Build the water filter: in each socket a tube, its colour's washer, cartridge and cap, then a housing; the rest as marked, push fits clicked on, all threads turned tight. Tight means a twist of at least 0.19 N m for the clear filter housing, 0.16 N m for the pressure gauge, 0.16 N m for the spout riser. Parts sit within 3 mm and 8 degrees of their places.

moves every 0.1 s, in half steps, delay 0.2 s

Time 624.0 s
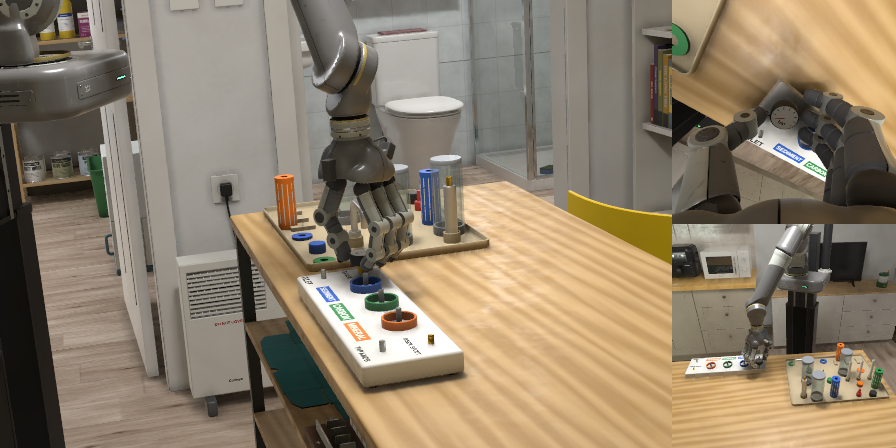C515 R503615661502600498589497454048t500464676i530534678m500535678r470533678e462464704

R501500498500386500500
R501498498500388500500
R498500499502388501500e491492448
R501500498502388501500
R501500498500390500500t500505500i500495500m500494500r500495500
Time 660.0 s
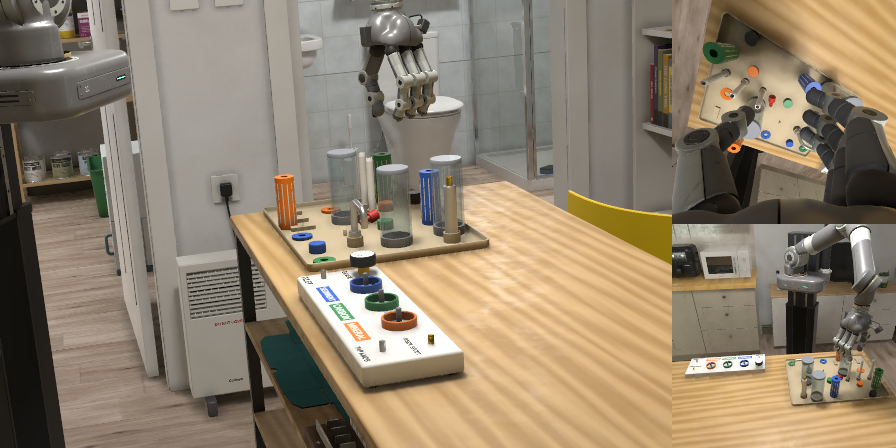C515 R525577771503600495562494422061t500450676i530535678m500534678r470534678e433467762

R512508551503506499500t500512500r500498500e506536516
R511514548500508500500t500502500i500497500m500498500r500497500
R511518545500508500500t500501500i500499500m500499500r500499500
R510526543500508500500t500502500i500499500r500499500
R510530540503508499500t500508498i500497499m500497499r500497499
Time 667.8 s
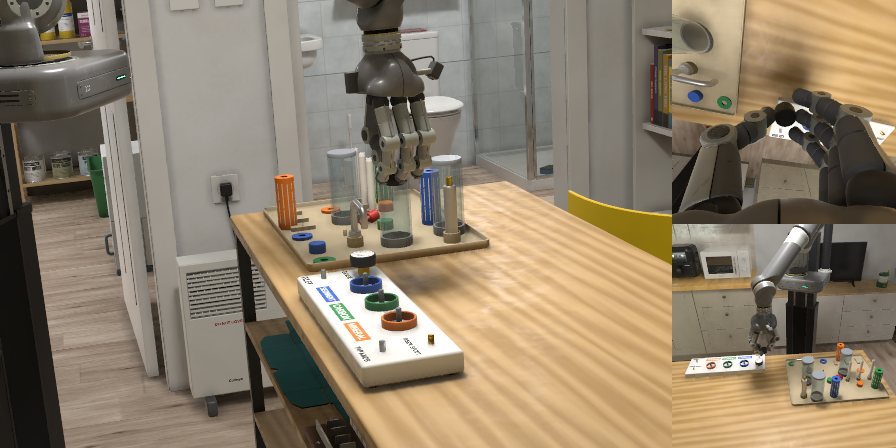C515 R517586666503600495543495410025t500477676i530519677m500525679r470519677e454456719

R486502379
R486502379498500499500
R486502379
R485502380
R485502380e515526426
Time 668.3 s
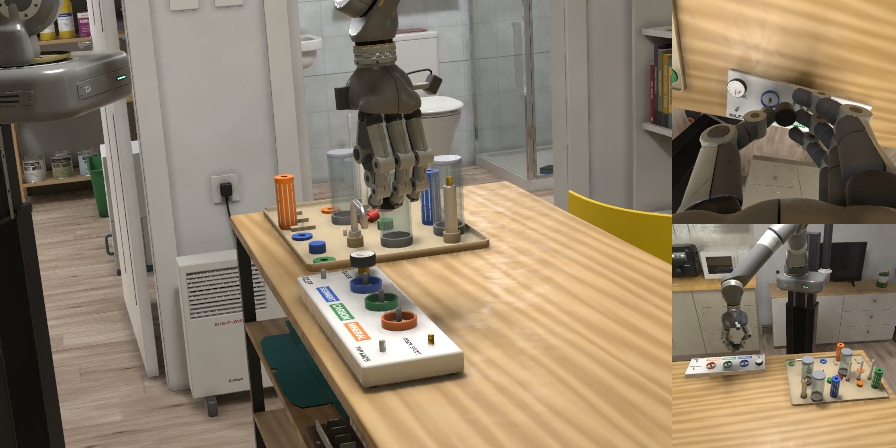C515 R513587633503600495543494410025t500477676i530519677m500525679r470519677e460460698

R486504379
R486510379
R487518381498500499500
R486530386
R488544391
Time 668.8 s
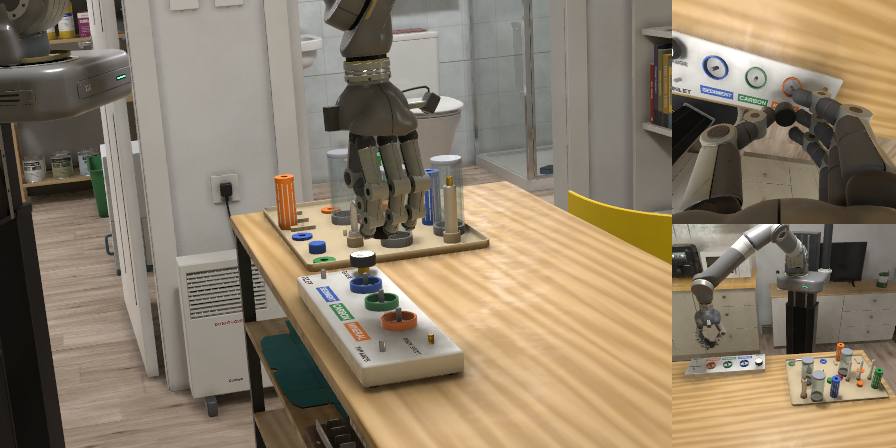C515 R509589599502600495543494410025t500477676i530519677m500525679r470519677e463469675

R489562411
R492572435
R497558465
R500534488
R501518498
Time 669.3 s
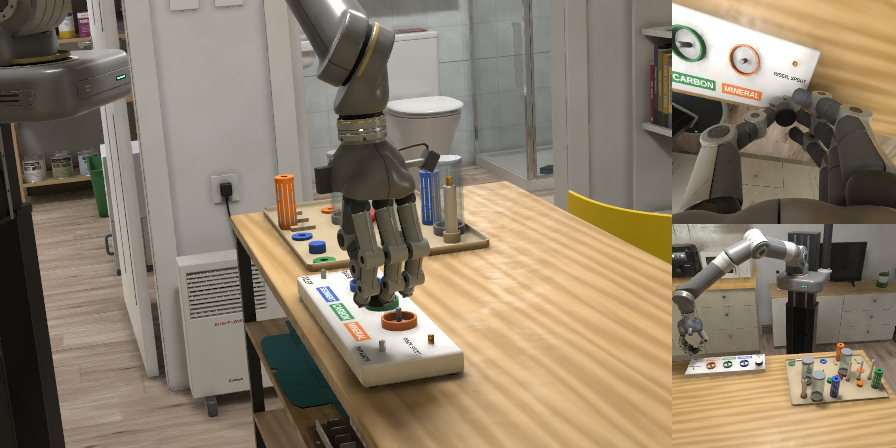C515 R506605578502600495543495410025t500477676i530519677m500525679r470519677e463486656

R500512500
R502512501
R501510503i500499500m500490497r500499500
hold
hold
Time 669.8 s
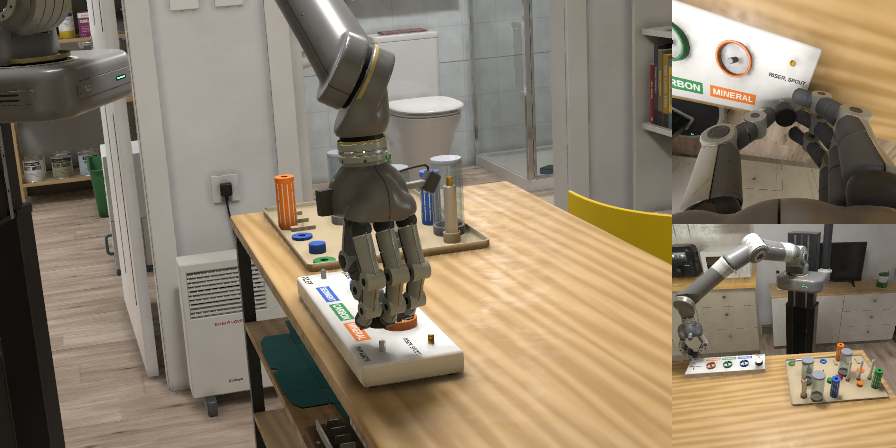C515 R506609577503600494543494410025t500477676i530519677m500525679r470518677e463488655

R500500500
hold
R500502500
R501512503501500498500
R501524506504500498500e502518497
R501526503
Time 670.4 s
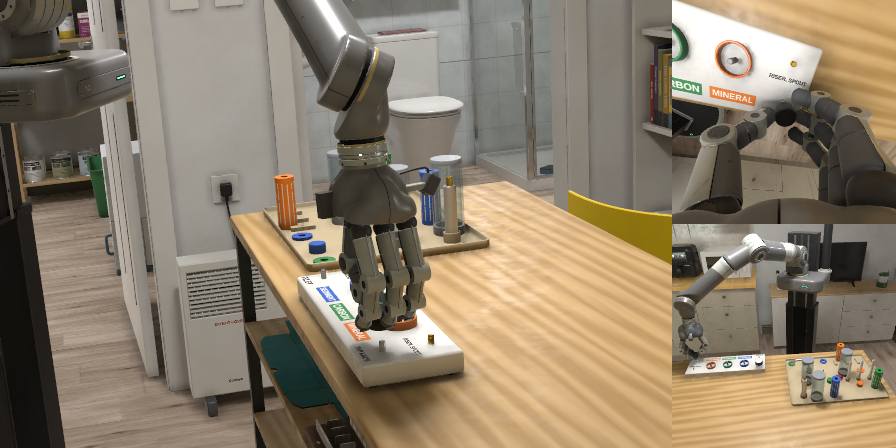C515 R507610578504600494543493410025t500477676i530518677m500525679r470518677e463489655

R502524501
R500522500
R499520502
R500512500
hold
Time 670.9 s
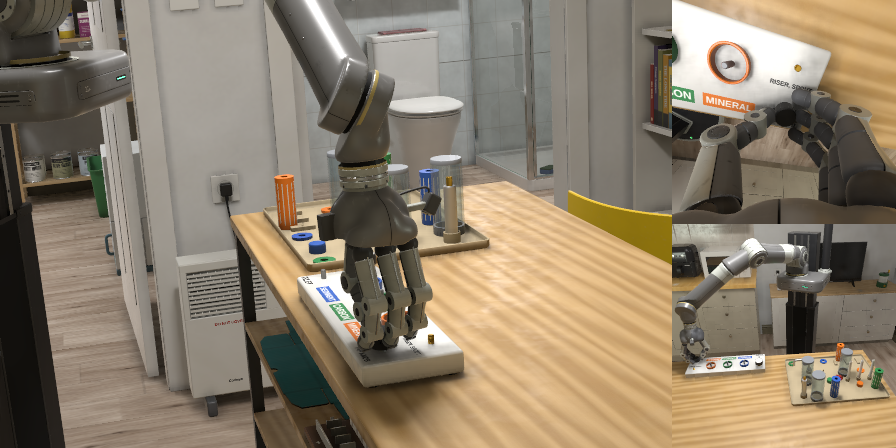C515 R507617578504600496543495410025t500477676i530518677m500525678r470518677e464494654

hold
hold
R500500500t500503499m500495499
R500498500t500501500m500500501
Rt500498500i500502500m500501500r500502500
R500498500t500497500i500503500m500502499r500503500
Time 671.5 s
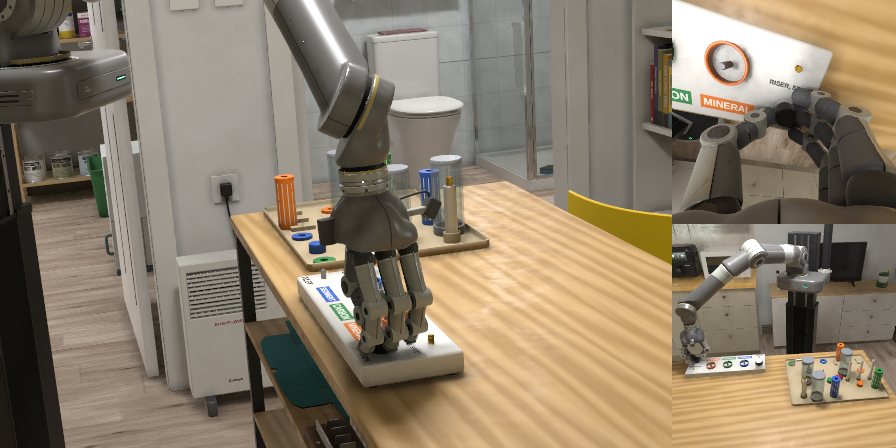C515 R507617578504600496543494410025t500477676i530518677m500525679r470518677e464494654

R500486500502500501500t500496500i500505500m500503499r500505500
R499472502503500502500t500494500i500507501m500505500r500507501
R495472511504500505500i500506501m500503500r500507501
R491482521504500505500i500505501m500499500
R488494526504500505500m500498500r500503501
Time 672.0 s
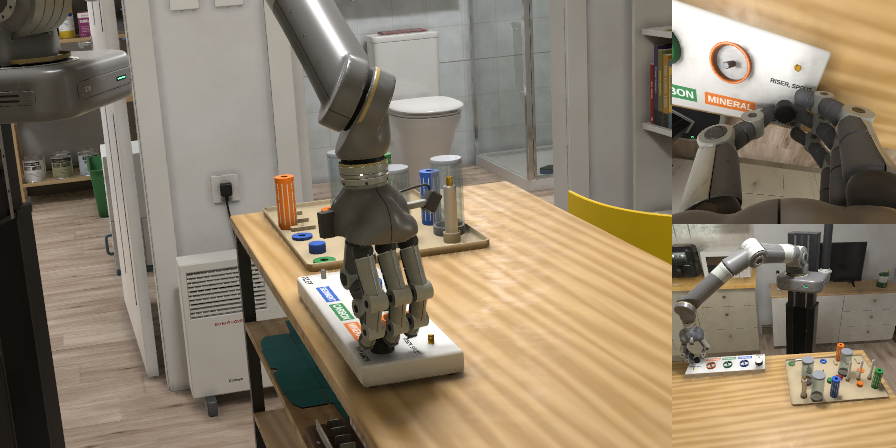C515 R506613578503600497543496410035t500471676i530524677m500530678r470524677e464492654

R486504525
R493512514
R497516505r500501500
R499520502i500501500
R498528503
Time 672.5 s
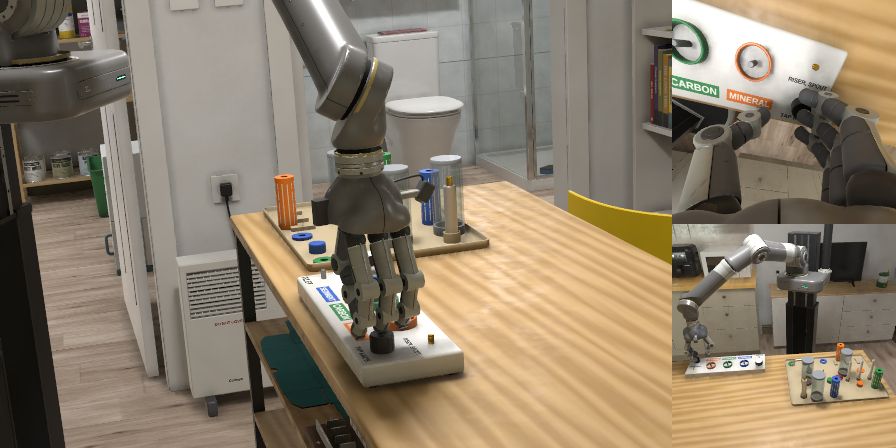C515 R504612583500600499543499410036t500469676i530528678m500528678r470528678e464489657

R497534505m500502502
R497538508
Rm500504504
R496536509m500506505
hold
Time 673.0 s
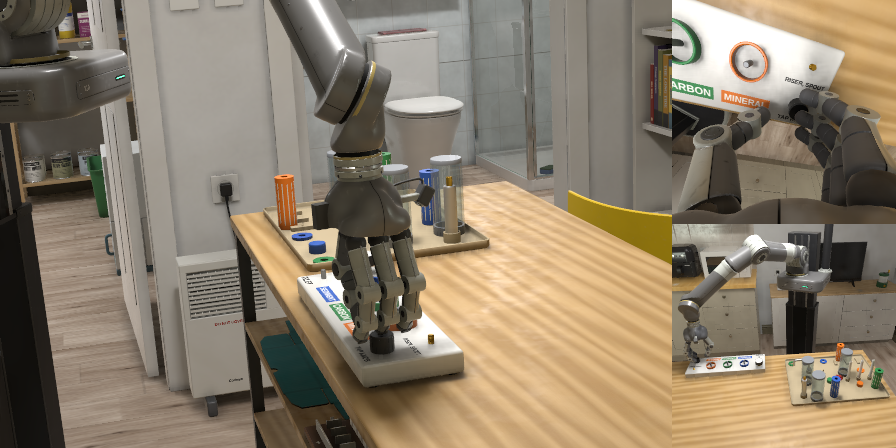C515 R504614583502600497543496410033t500469676i530528678m500525674r470528678e464490657

Rm500507507
R496532509m500508507
R496520509m500509507
R496508509m500510507
R499498502
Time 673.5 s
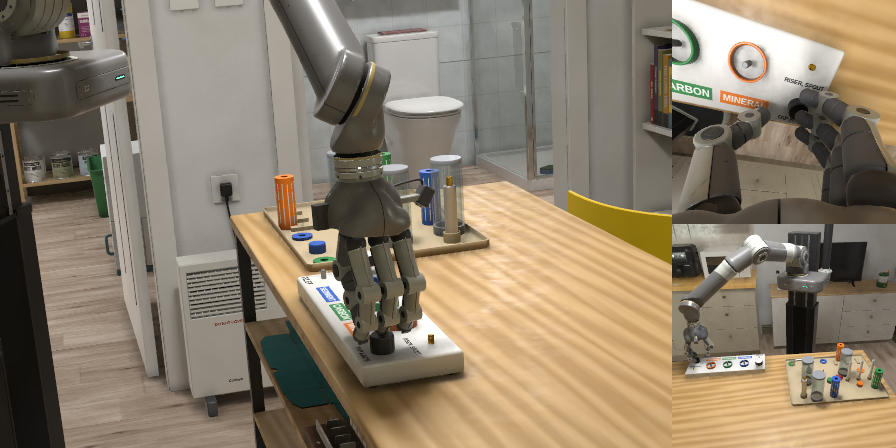C515 R504613583502600496543496410033t500469676i530528678m500526676r470528678e464489657

R504490491m500508504
R511492476500500500500
R514500471m500499498
R510512478497500498500m500495497
R505524484497500498500m500495497
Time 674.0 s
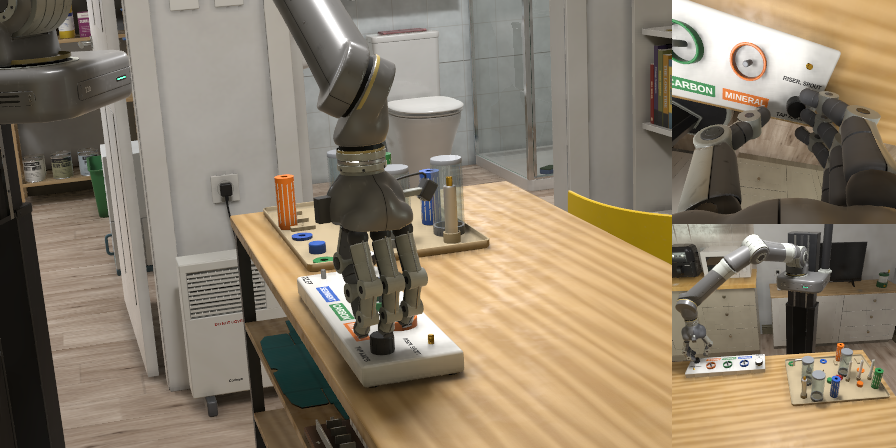C515 R506611580501600498543498410042t500469676i530528678m500535682r470528678e464491655

R503526495m500497498
R501522498
R500514500
hold
hold
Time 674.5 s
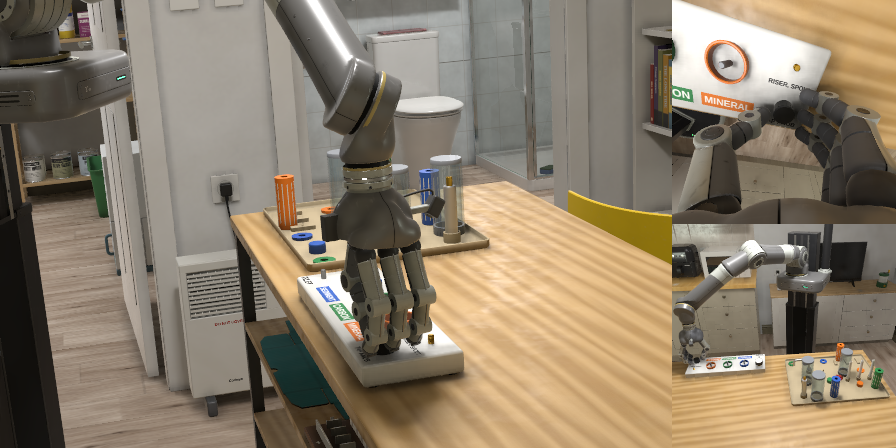C515 R507617578502600496543496410036t500469676i530528678m500529678r470528678e464496653

Rt500505500i500496500m500495500r500495500
Rm500494500r500494500
Rt500505500i500496500m500494500r500494500
Rt500505500i500496500m500495500r500496500
Rt500501499i500501500m500499499r500499499
Rt500504498i500499500m500497499r500498499
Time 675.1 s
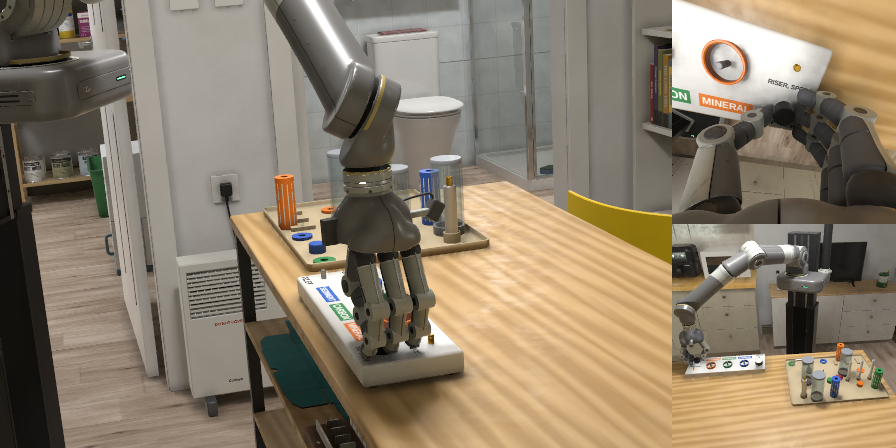C515 R507617577502600496543496410027t500473676i530524678m500524679r470523678e464496653

Rt500508497i500498499m500495498r500497499
Rt500511497i500496499m500493498r500495499
R500498500t500510497r500496499
R500496500i500497499m500492498r500497499
R501494498t500509497
R501494498m500491497
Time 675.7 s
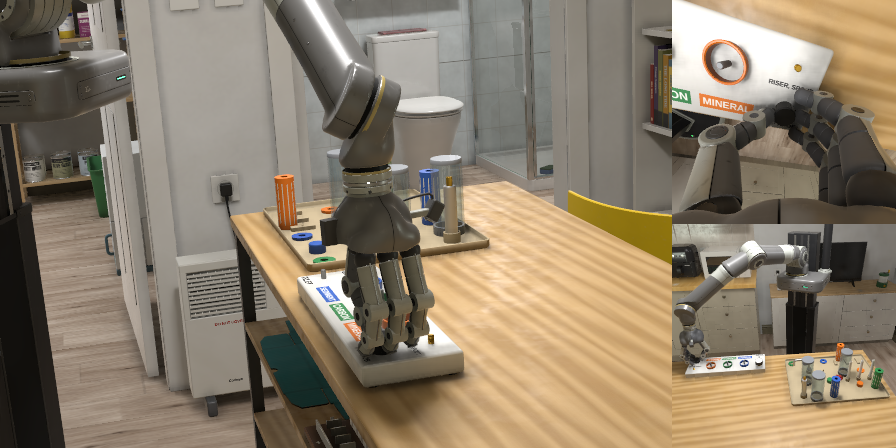C515 R507617578502600496543496410025t500476675i530521677m500524678r470517677e464496653

R501494498i500499500r500499500
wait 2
R501496498t500505499m500495499
R501498498t500501500m500500501
Rt500499500i500502500m500502500r500502500
R500500500t500498499i500504500m500503499r500504500
Rt500497499i500505500m500504499r500505500
Rt500496500i500505501m500504500r500508501
Rt500496500i500505501r500508501
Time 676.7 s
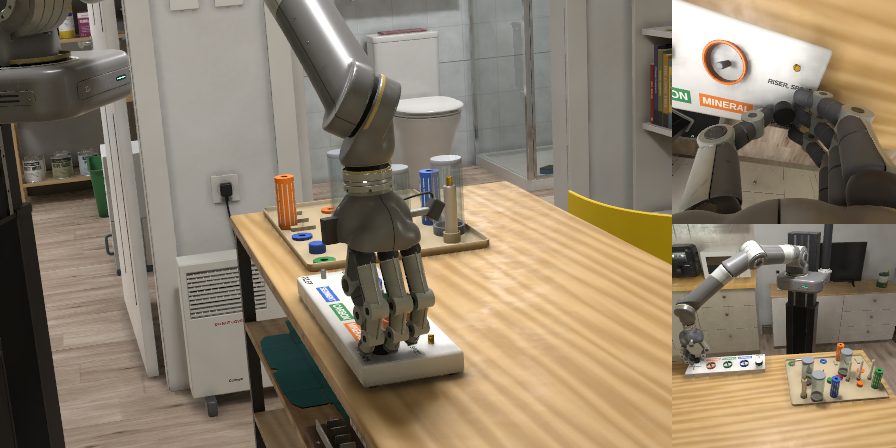C515 R507617578502600496543496410031t500473676i530522676m500527678r470519676e464496653

R500496500i500504501m500501500r500507501
R500480500t500499500i500503501
R500462500
R499454502
R499458502i500501500e500476514
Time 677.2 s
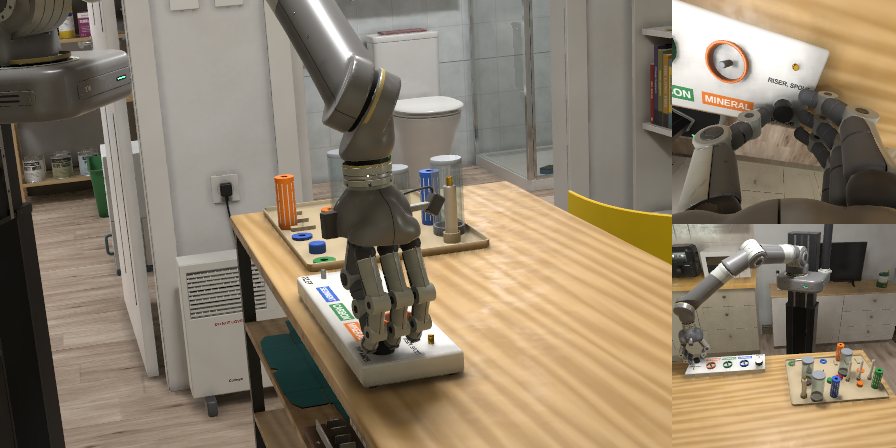C515 R507613577502600496543496410036t500469676i530527678m500529678r470528678e463492654

R500476500
R502492501
hold
hold
Rt500497502i500505502m500503501r500506502
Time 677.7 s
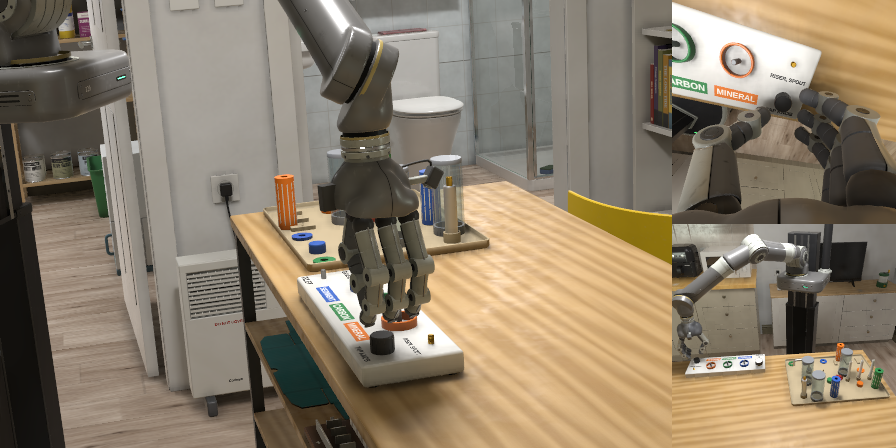C515 R507607578502600496543496410036t500469676i530528678m500529678r470528678e463489656

Rt500482506i500521504m500518504r500524505
Rt500460506i500558500m500539505r500554501
Rt500447500i500580484m500552500r500579484
Rt500458496i500570476m500543495r500569476
Rt500475494r500542478
Rt500485495i500517488r500518487
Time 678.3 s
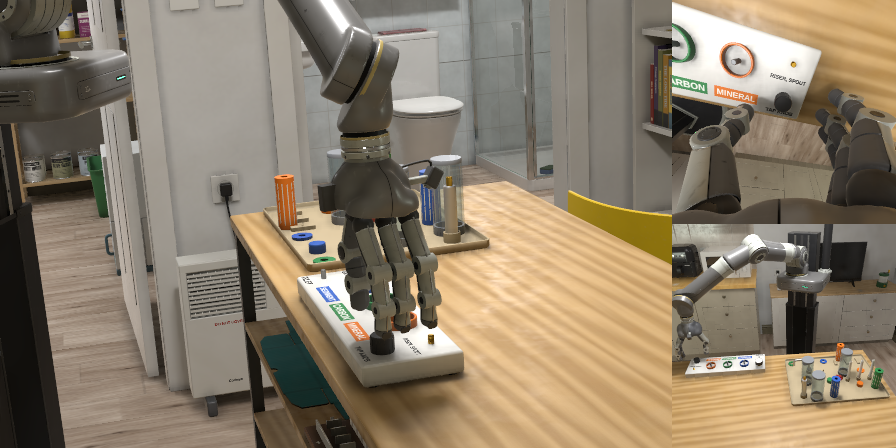C515 R507607578502600496543496410124t500427682i530597675m500574683r470596675e463489655

Rt500492497
hold
R501498506t500507499m500492500
R503498514500498500500t500511500i500502498m500488500
R506498528500494500500t500510499m500489499
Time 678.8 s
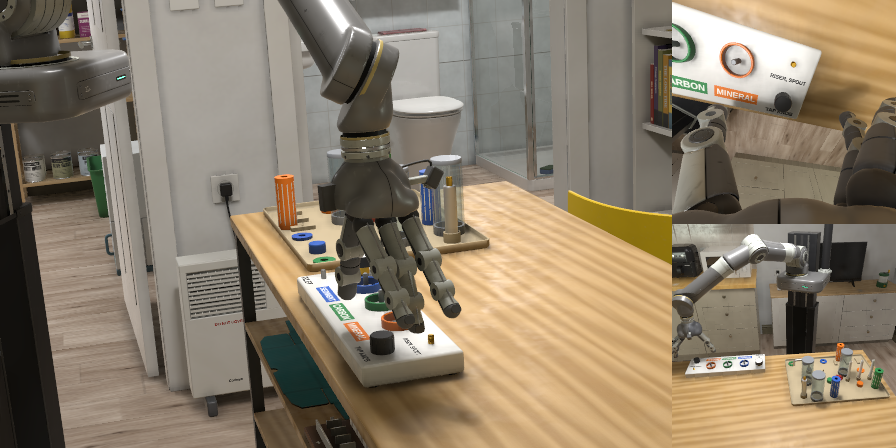C515 R507607578502600496543496410152t500409676i530623659m500590678r470624657e463489656

R509498542500492500500t500509499m500490499
R514494552500490500500t500507499m500489499
R516492563500486500500t500507500m500488500
R518494571500484500500t500507500m500487500
R519494577500482500500t500507500m500487501
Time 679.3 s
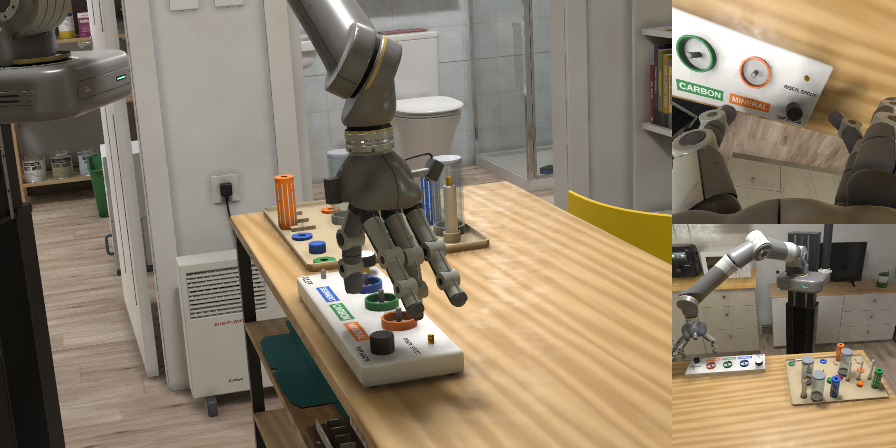C515 R509606588502600496550496413123t500424676i530622659m500570678r470624657e465483664

R519494577499478502500t500508499m500487500
R519492577501476503500t500508500m500488500
R519492577502476501500t500509500m500488500e502478544
R519494577502476501500t500509500m500488500
R519494577500476500500t500510500m500488500
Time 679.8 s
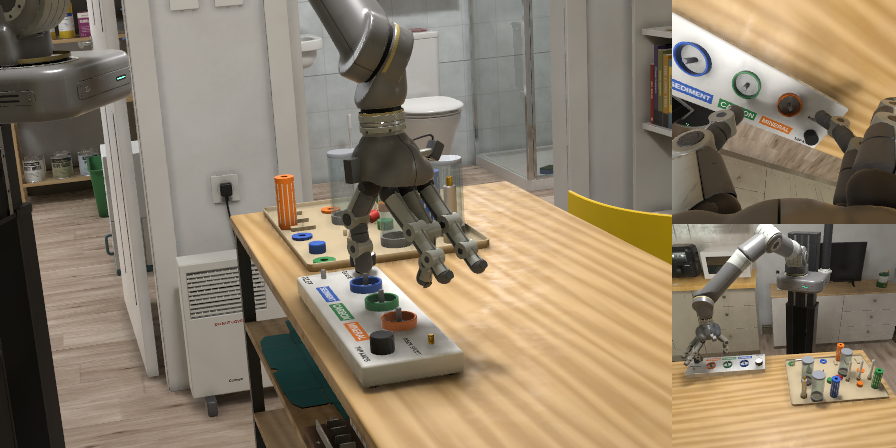C515 R515604609503600496566495425093t500434676i530622659m500550678r470624657e466475677

R519494577500474500500t500510500m500488500
R519492577502472501500t500510500m500488500
R520492575502472501500t500511500m500495500
R521494578502472501500t500512500m500495500
R519494577500470500500t500512500m500497500
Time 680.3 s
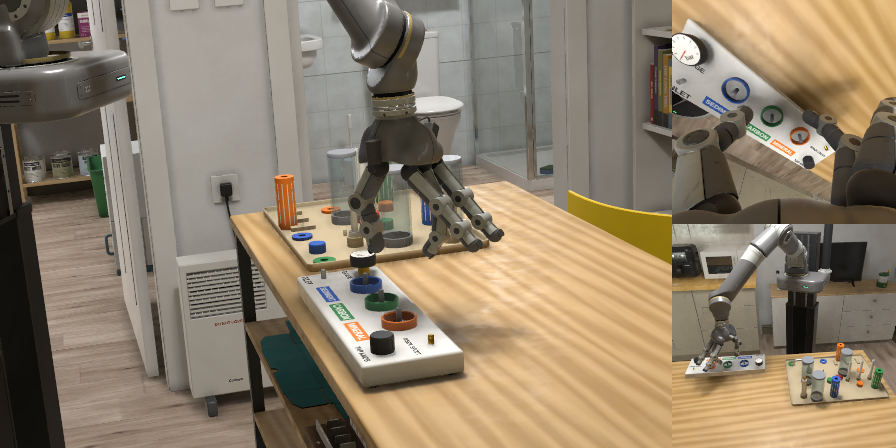C515 R520602631504600498583496444062t500448676i530622659m500533678r470624657e464468687

R519492577500470500500t500512500m500497500e495486540
R519492577502470501500t500512500
R519494577502470501500t500504499i500502498m500492498r500499500
R517494576500470500500t500515495i500499500m500474491r500495504
R519492577500472500500t500503499i500503497m500497499r500501499
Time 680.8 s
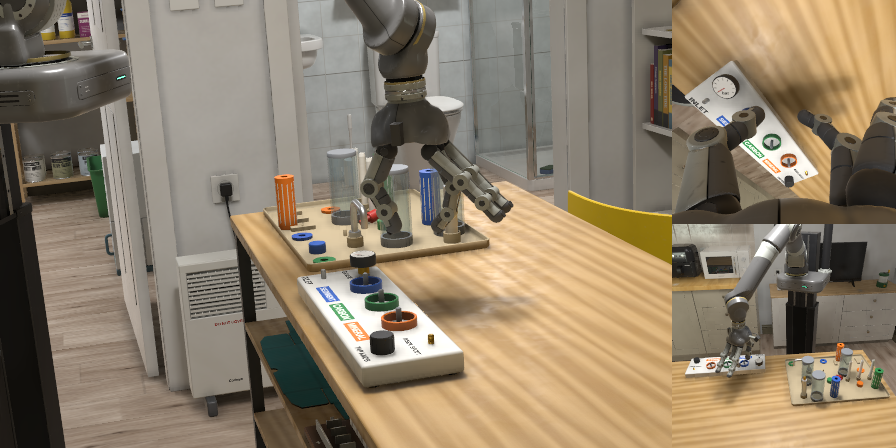C515 R525600652504600499595496470041t500465676i530622660m500529678r470624657e463465697

R519492577499472502500t500513497i500501499m500489496r500498502
R519494577499472502500t500498502i500505496m500515505r500503498
R519494577500472500500i500505496
R519492577502472501500
R522492576502474501500i500503497m500505501e497504534
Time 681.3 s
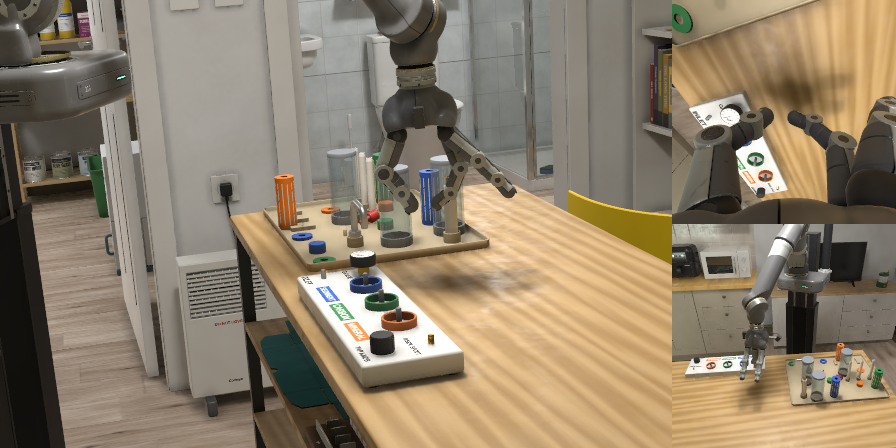C515 R530598674503600499600497498024t500473674i530620661m500520676r470624658e461463706

R520494575500476500500i500502498
R519494577500476500500
R519494577500476500500
R519494577500478500500
R519494577500480500500
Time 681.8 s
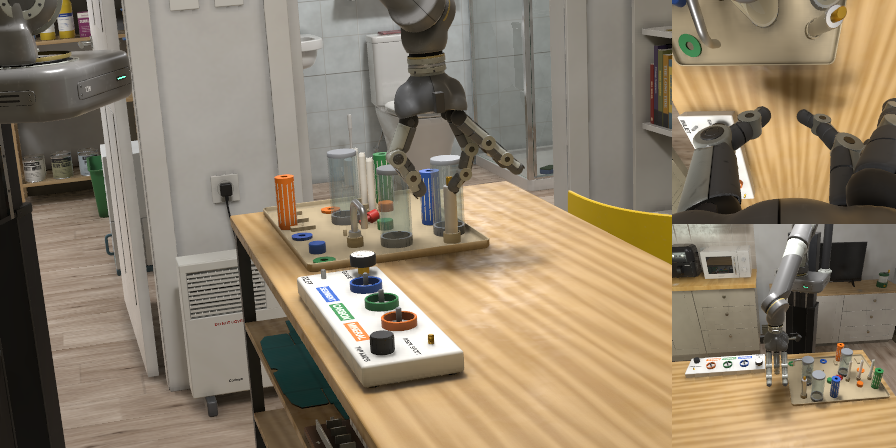C515 R536596695503600500597497522035t500470676i530624657m500528678r470625657e460464715

R518494574500484500500
R515494565502486501500
R514494555503488499500
R510492543501492498500
R506490530500496500500
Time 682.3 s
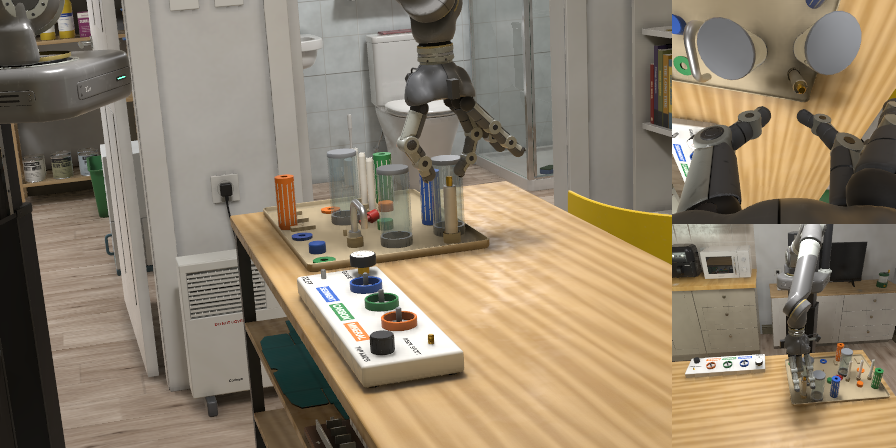C515 R541595715502600501592498538035t500470676i530625657m500528678r470625657e460467722

R504492519500496500500
R503504507500498500500
R502508501
hold
hold
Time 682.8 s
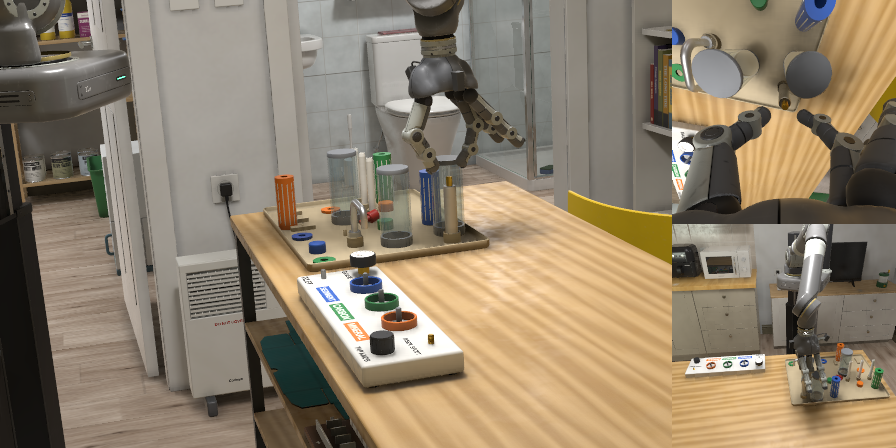C515 R542594721502600501591497542035t500470676i530625657m500528678r470625657e460468724

hold
hold
R500518500
R502536501e510524507
R502546501e512530508
R502546501
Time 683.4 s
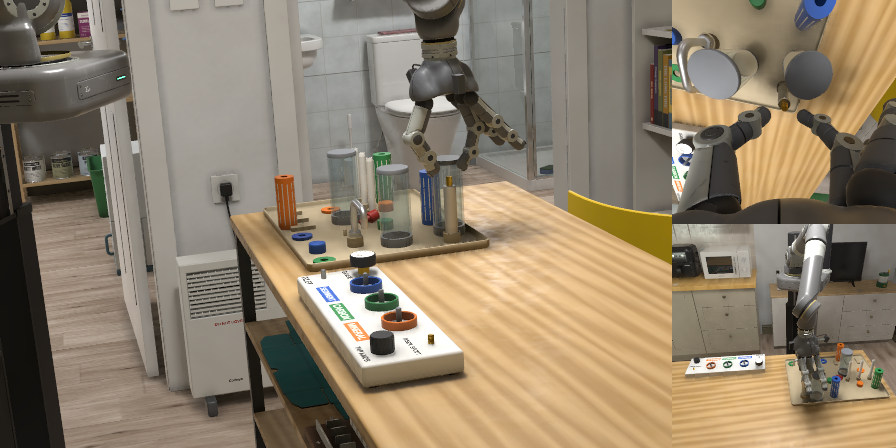C515 R542597721502600501591497542035t500470676i530625657m500528678r470625657e461470724

R498536499
R498524499
R500512500
hold
hold
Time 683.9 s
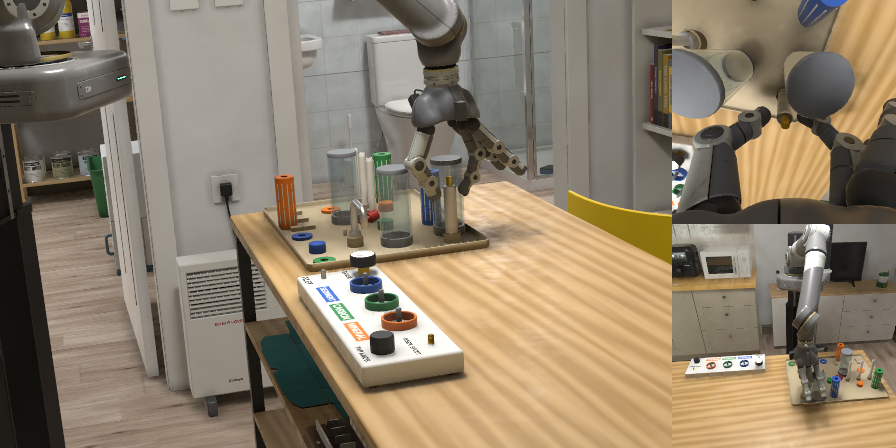C515 R543607721502600501591497542035t500470676i530625657m500528678r470625657e464476724

Rt500504500m500495500
hold
Rt500504500m500495500
Rt500504500m500495500
Rt500504500m500495500
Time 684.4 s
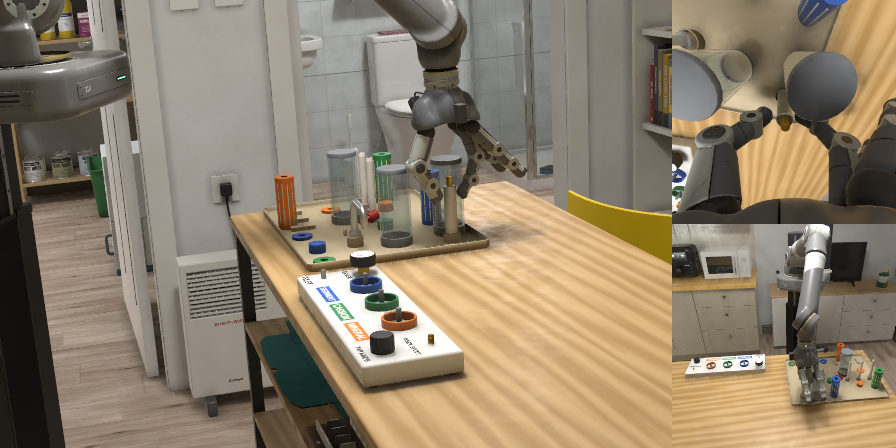C515 R543607721503600501591497542028t500473676i530625657m500524678r470625657e464476724

Rt500504500m500495500
Rt500504500m500494500
Rt500504500m500494500
Rt500502499i500499500m500496498
Rt500505498i500495504m500490496r500497503
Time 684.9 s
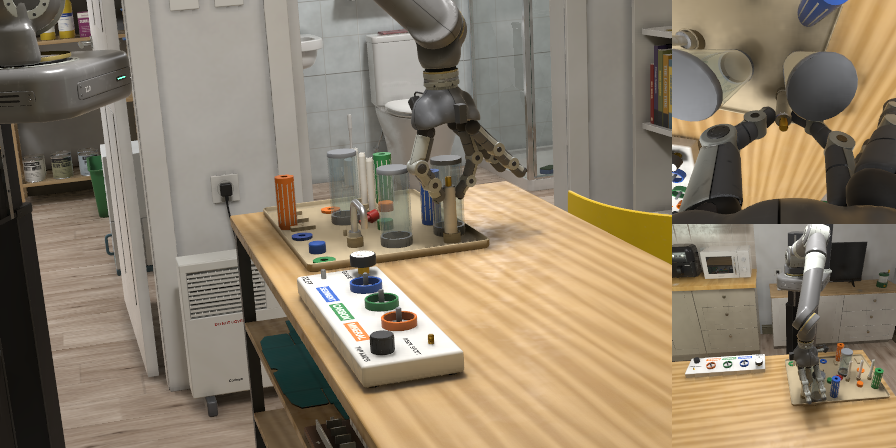C515 R543607721503600501591497542018t500477676i530625657m500518679r470625657e464476724

Rt500509496i500493506m500485493r500493506
Rt500510496i500492506m500484493r500491508
Rt500510497i500492506r500492506
Rt500510497i500492506r500492506
Ri500492505r500493505
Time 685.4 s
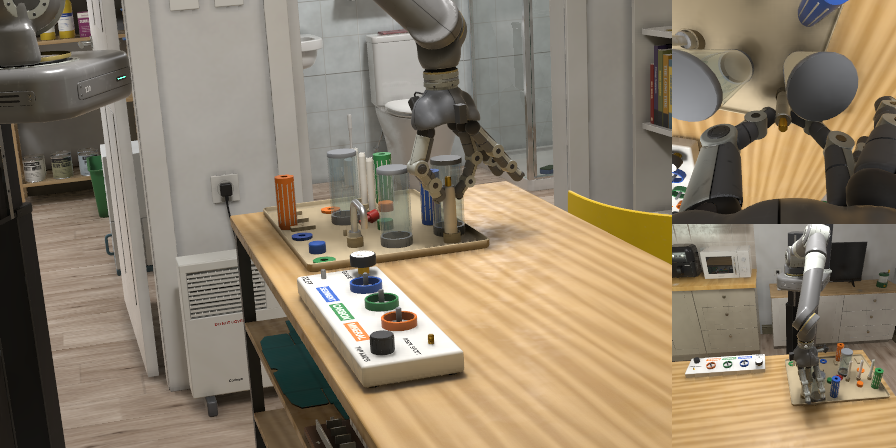C515 R543607721503600501591497542016t500478675i530615664m500517678r470616665e464476724

Ri500492505
Ri500492505
R500496500i500492505r500501499
R500480500i500492504
R499466497i500492504
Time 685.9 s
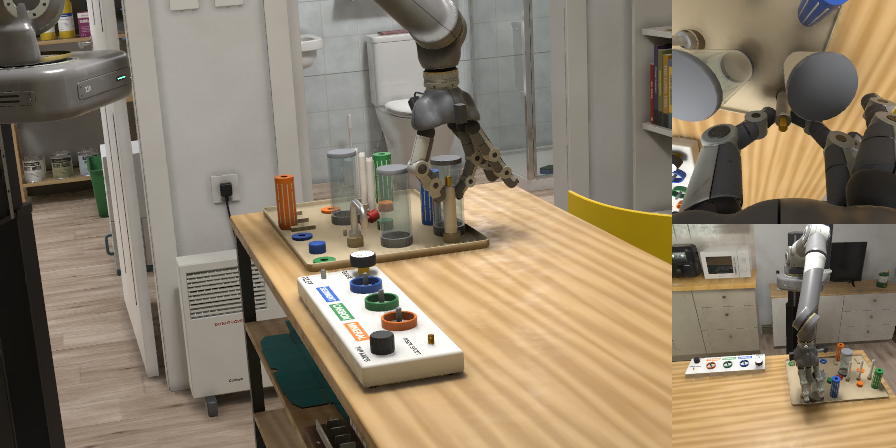C515 R543607721503600501591497542015t500478675i530603672m500517678r470605672e464476724

R495468485
R493476467500498500500
R492486435500494500500
R489490407500490500500
R484494389502486501500
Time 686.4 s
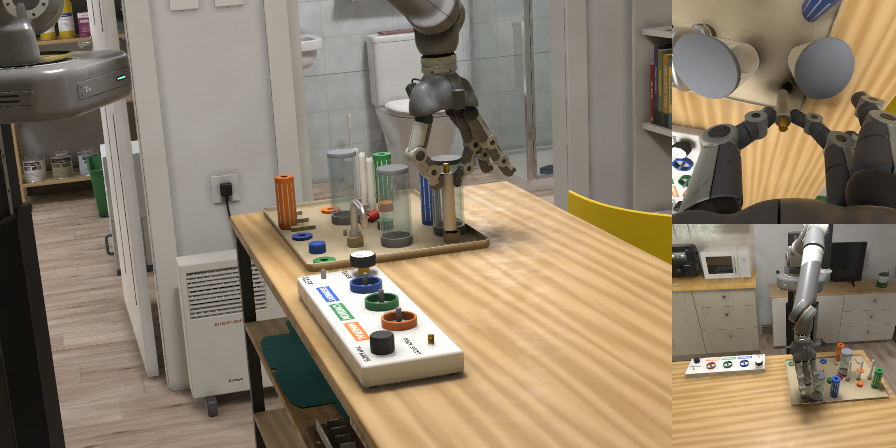C515 R542600714503600501590497544015t500478675i530596676m500517678r470603674e462469720

R481492380502484501500e503482433
R482492378500482500500
R482492378500482500500
R482492378499480502500
R480492377499478502500
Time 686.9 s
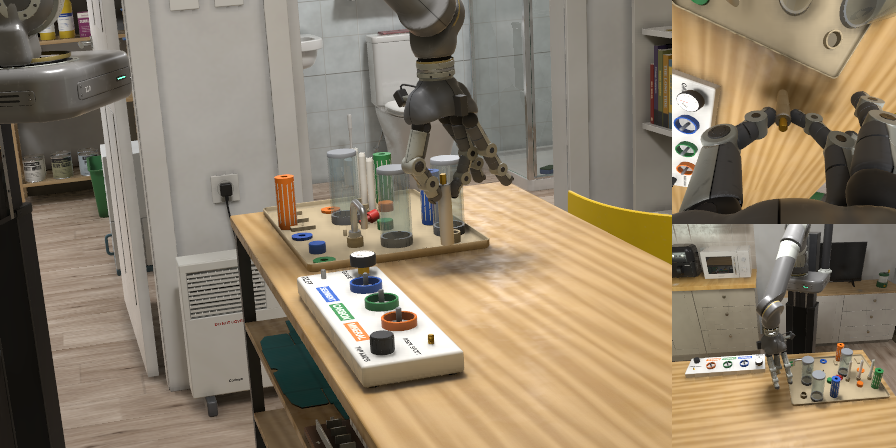C515 R537598681503600502582497557015t500478675i530596676m500517678r470603674e463465701

R482492378500478500500
R482492378498478499500
R482492378500478500500
R482492378500478500500e492512428
R482494378500478500500e492516432
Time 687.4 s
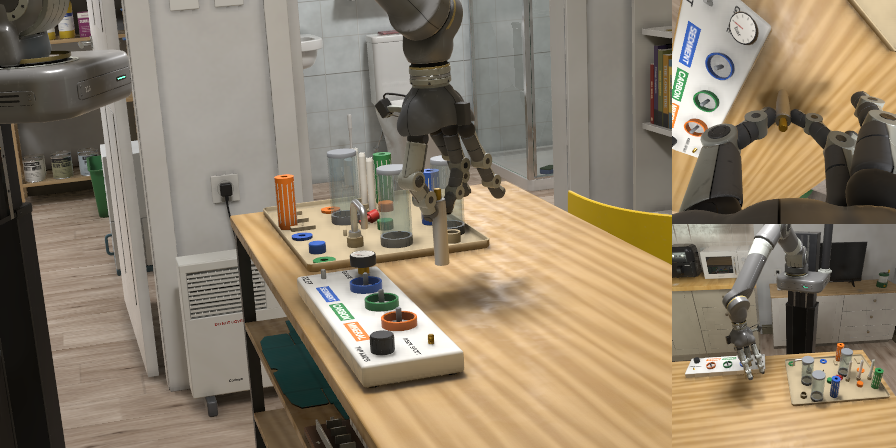C515 R532596647502600502567497574015t500478675i530596676m500517678r470603674e461465679

R484492379498478499500
R482492378498478499500
R482494378500480500500
R482492378500482500500
R484492379498484499500
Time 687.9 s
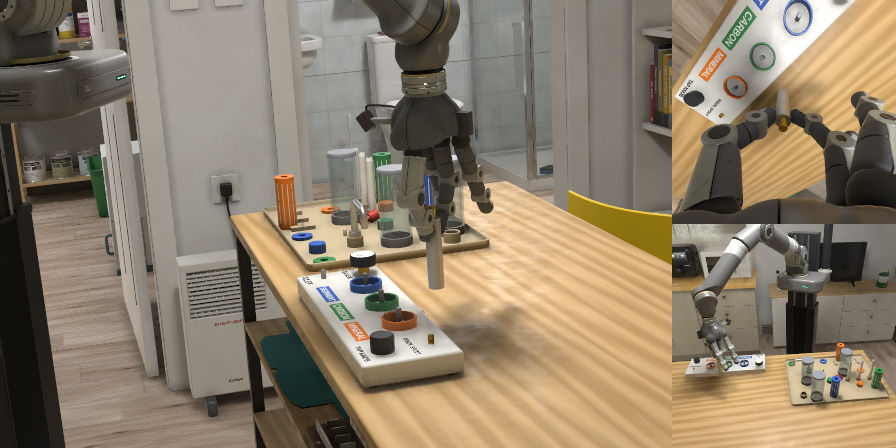C515 R527594613501600503550497586015t500478675i530596676m500517678r470603674e458471659

R484492386498486499500
R484492396500488500500
R488486420500492500500
R492480447498496499500
R498488475
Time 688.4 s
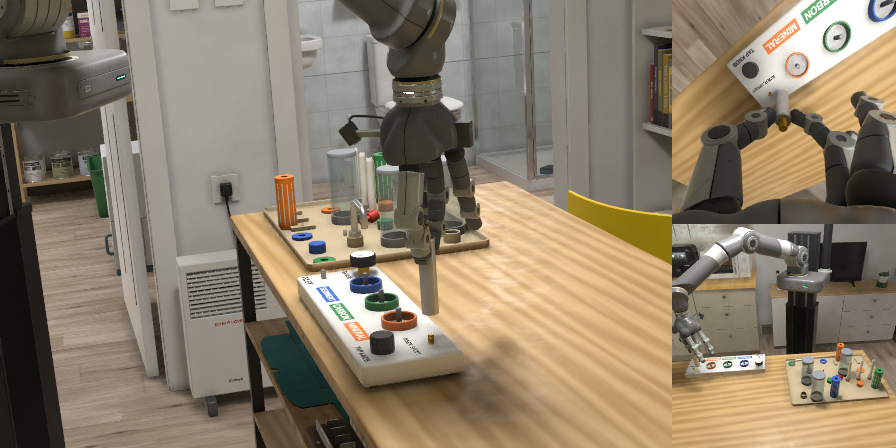C515 R523592584501600503539496592015t500478675i530595676m500517678r470603674e453483642

R499504494
R500512500
R501510498
R500504500
hold
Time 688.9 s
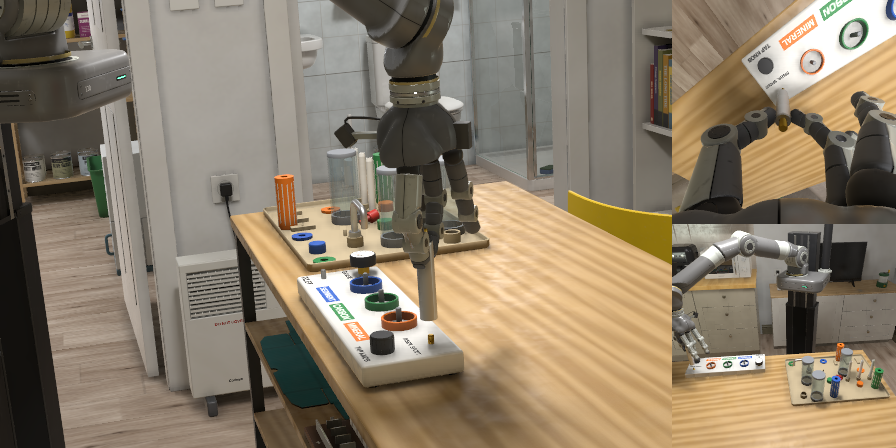C515 R522592581501600503538497592015t500478675i530595676m500517678r470603674e453485640

hold
hold
R502510504
R504520505499500502500
R502524504
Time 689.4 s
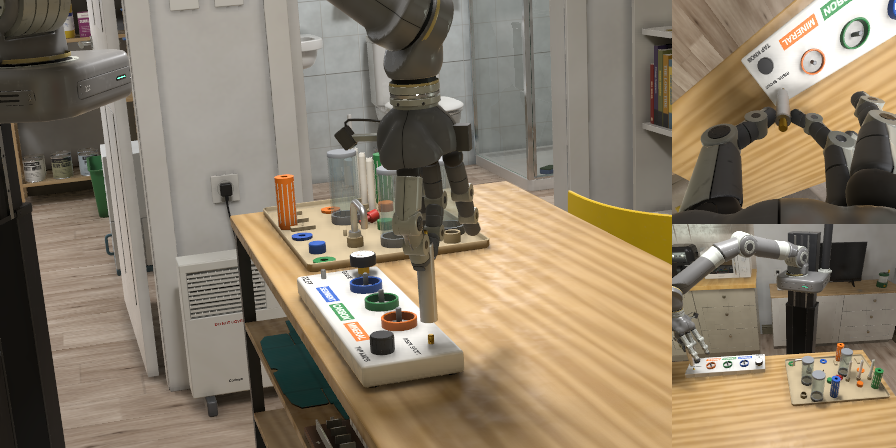C515 R522593581501600502538497592015t500478675i530595676m500517678r470603674e453486640

R502520501
R500518500
R500516500
R499510502
hold
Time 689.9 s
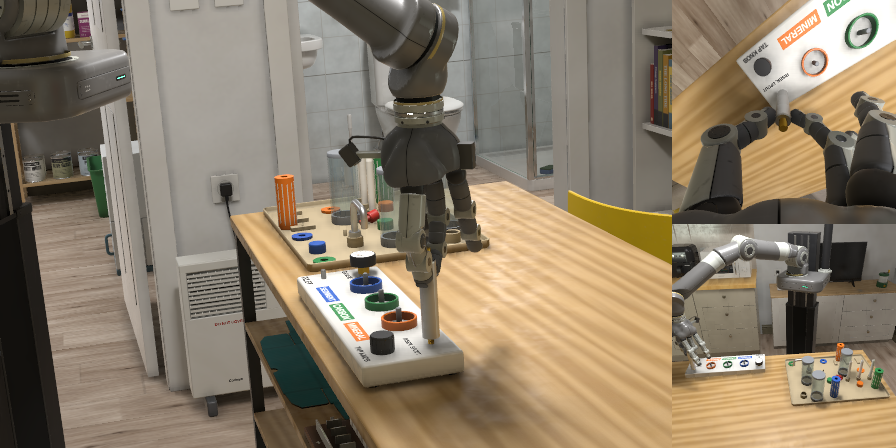C515 R523599581501600502538498592015t500478675i530595676m500517678r470603674e454490640

hold
R500502500500514500500
R500502500500534500500
R500502500500560500500e512502515
R500502500500582500500
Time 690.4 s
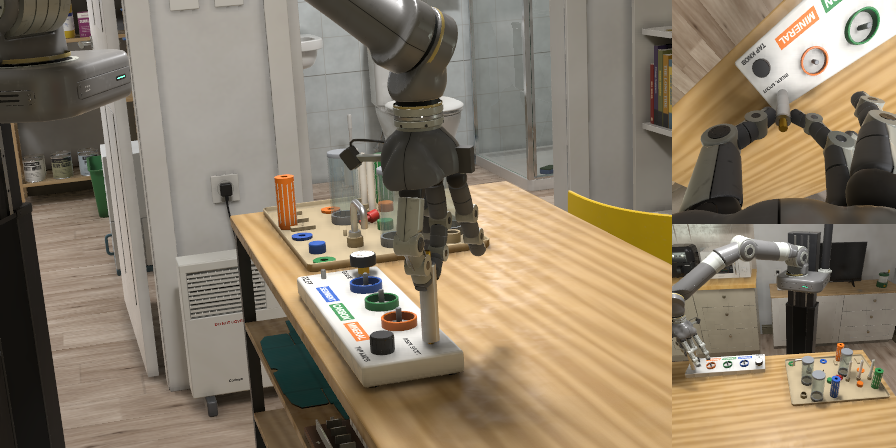C515 R523599581501600502550498587015t500478675i530595676m500517678r470603674e455490640

R500502500500594500500
R500502500500600500500t500510496i500499500m500485495
R500502500501602498500
R500502500500604500500
R500502500500604500500
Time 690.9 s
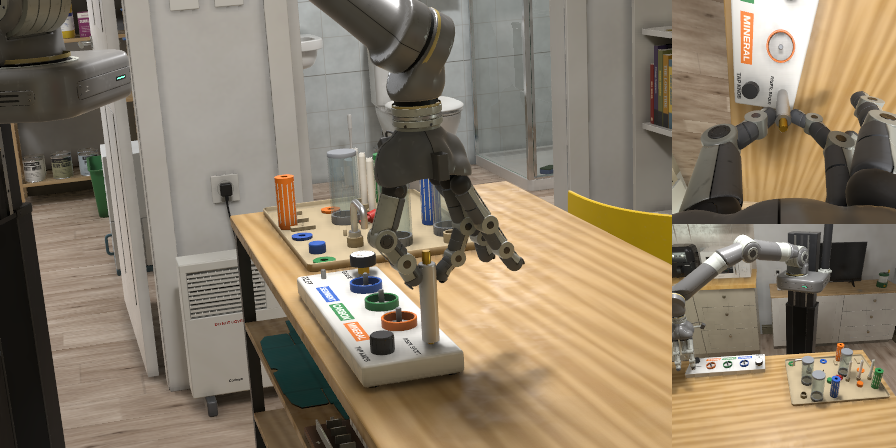C515 R523599581502600500599498516015t500478675i530594676m500517678r470603674e458490645

R500502500500602500500
R498502499500602500500
R500502500500604500500e517514525
R499502502500604500500
R499502502500602500500
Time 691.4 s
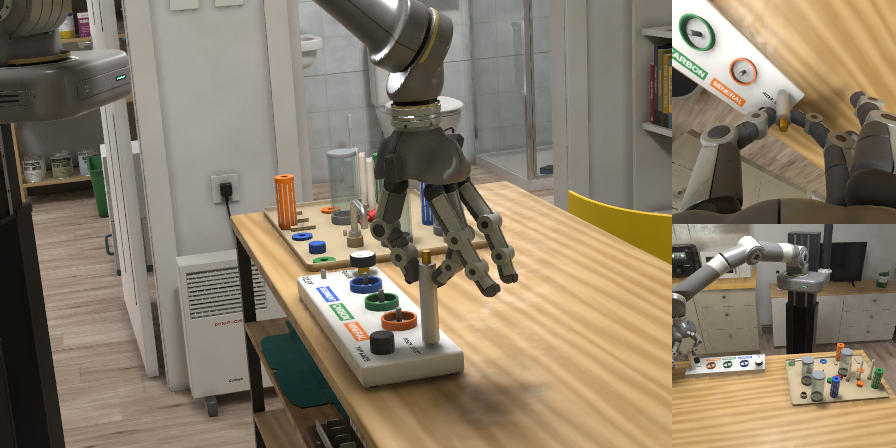C515 R522599581501600499567498425015t500479675i530594676m500517678r470603674e462492651

R499502502500604500500
R499502502500604500500
R499502502500602500500
R499502502500602500500
R499502502500604500500e512528515
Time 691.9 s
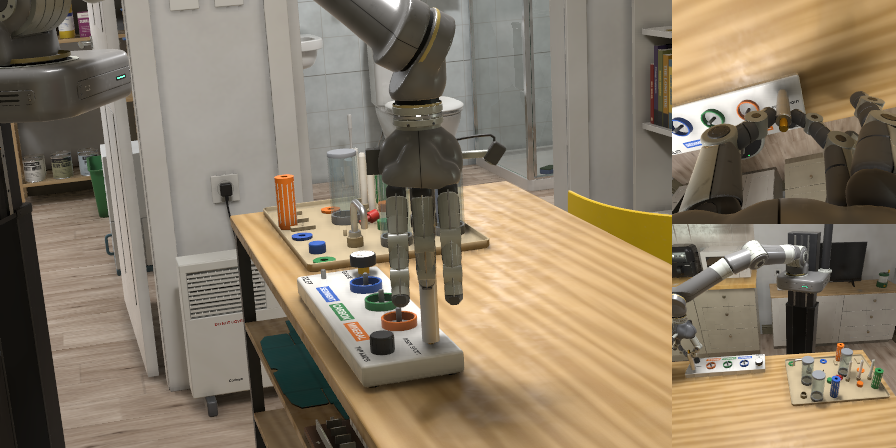C515 R522599581499600498474498403015t500479675i530594676m500517678r470603674e465496656

R499502502500604500500
R499502502500604500500
R499502502501600498500
R499502502500596500500
R499502502500582500500t500505498m500491497r500503498
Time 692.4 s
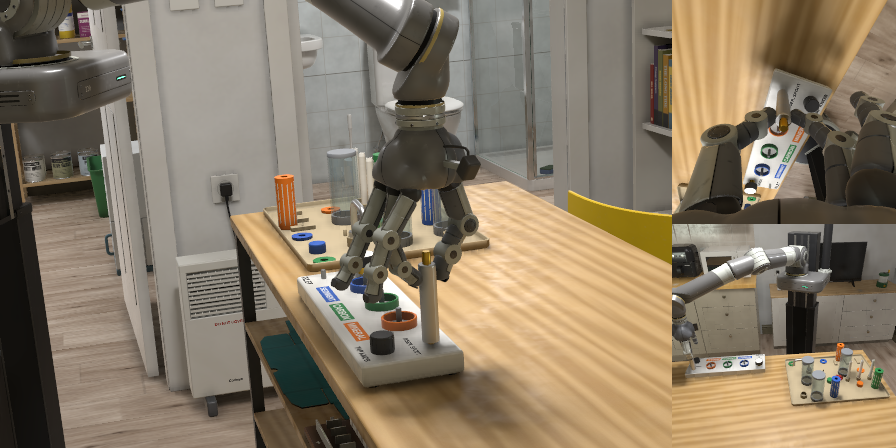C515 R522599581498600499405498469015t500479675i530594676m500517678r470603674e467502659

R500502500500560500500t500501500m500499500r500501500
R500502500500538500500t500499500m500501500
R500502500500516500500t500498500m500503500
Rt500497500m500504500r500501500
Rt500496500m500504500
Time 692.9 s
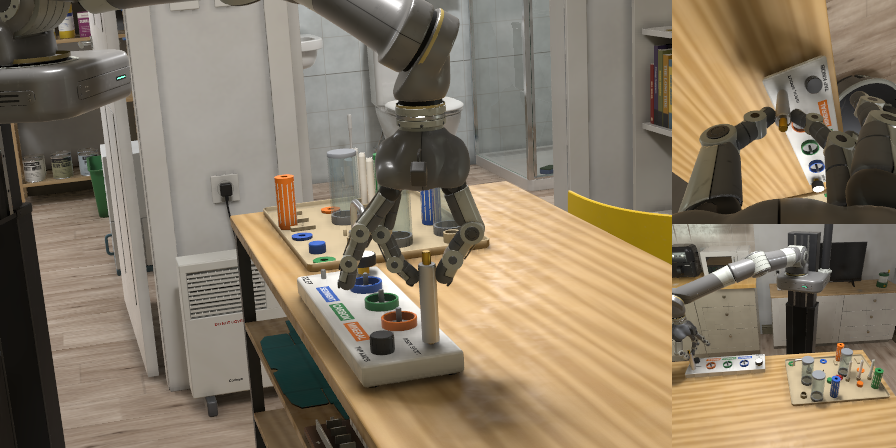C515 R522599582498600500402498518019t500477675i530594676m500519678r470603674e468505659

Ri500506498m500505500r500503498
Rt500499500i500517491r500509494
R500500500500492500500i500520489r500511493
R501500498500476500500i500516490r500516488
R501498498500454500500i500513490r500510493
